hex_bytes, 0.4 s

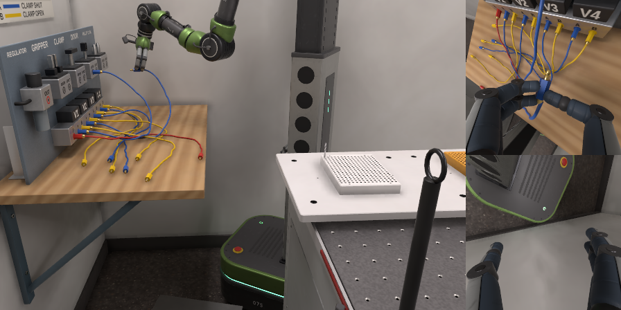R 306 723 1780, -40 92 3, -91 -40 -7, 126, tips 0 -75 146, 12 74 147, -12 74 147. L -388 277 1625, -15 88 -45, -34 38 86, 4, tips 0 9 126, 12 -12 132, -12 -13 131. Base. Camera 1346, 0 37 93, 100 1 0

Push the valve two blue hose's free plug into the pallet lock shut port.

7FC80280280080080000080080080080080080080080080093BC4069680081D886FFF800800800800800800800800800800800800
